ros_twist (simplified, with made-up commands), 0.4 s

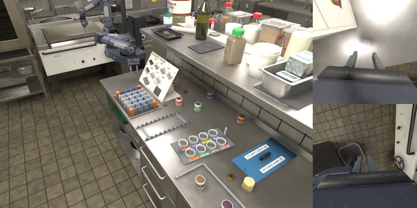R 260 -401 252, 1 0 -100, -29 -96 0, 18. L 205 470 72, 0 0 -100, 87 -49 0, 46. Base. Camera 1220 2012 1009, -52 -62 -59, -76 64 0

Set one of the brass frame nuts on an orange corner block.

right_twist: {linear: {x: -0.001, y: 0.000, z: 0.000}, angular: {x: 0.00, y: 0.00, z: 0.00}}
right_gripper: {position: 0.018}
left_twist: {linear: {x: 0.000, y: 0.000, z: 0.000}, angular: {x: 0.00, y: 0.00, z: 0.00}}
left_gripper: {position: 0.046}
cmd_vel: {linear: {x: -0.293, y: -0.018}, angular: {z: 0.000}}
